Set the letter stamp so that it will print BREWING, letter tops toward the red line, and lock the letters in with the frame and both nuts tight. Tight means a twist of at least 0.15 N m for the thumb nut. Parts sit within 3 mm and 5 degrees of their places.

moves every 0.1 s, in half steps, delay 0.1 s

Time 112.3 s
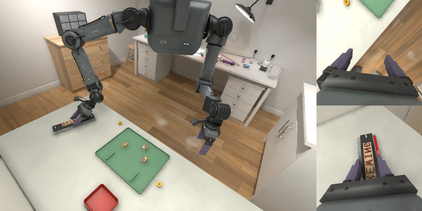C539 R381690426436563456442499582053e391575472 L568655367489599492514510598094e584624458

hold
hold
R503474500501498499500
R513450501503494497482
R547456502511478488500
R587478503520460478500
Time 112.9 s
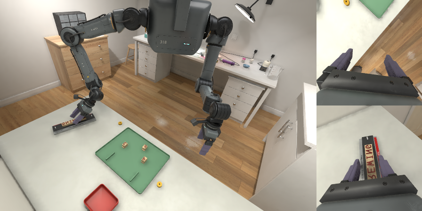C539 R383684426440565455439498579054e388566474 L568655367489599492514510598094e584624458

R606494505526450475500
R612502507527448476500
R614506509530446479500
R614508509536446481500
R612508513538448485500
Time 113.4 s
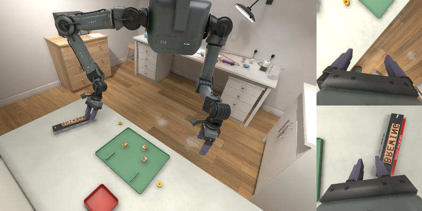C539 R410683428474585454411498546036e386558475 L568655367489599492514510598094e584624458

R611506514538448488500
R610506516539446492500
R604506516539446495500e516546455
R601506516538448500500
R590510514536452505500
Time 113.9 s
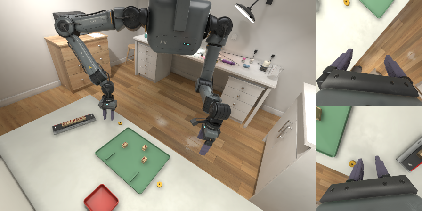C539 R440684432500598481400499497036e388563469 L568655367489599492514510598094e584624458

R561520510524468506500
R530528503513484504500
R509520502
R503508500
hold
